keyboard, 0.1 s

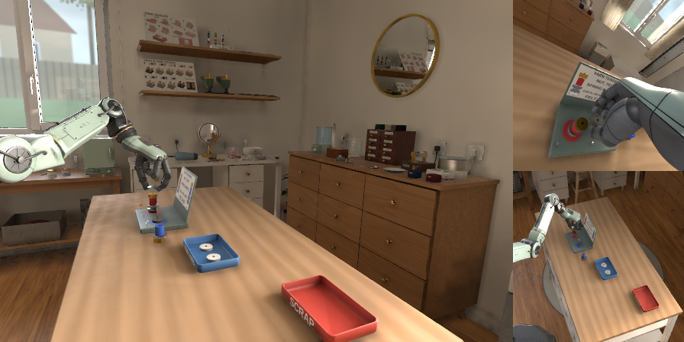R -331 230 970, 0 100 0, 100 0 -1, 26, tips 19 34 148, 32 78 150, 7 79 149, -14 52 68. Base. Camera 345, 0 18 98, 100 -2 0

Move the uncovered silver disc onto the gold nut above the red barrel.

> a3 f7 w5 x15 thumb 0 -3 2 index 0 2 1 middle 0 2 1
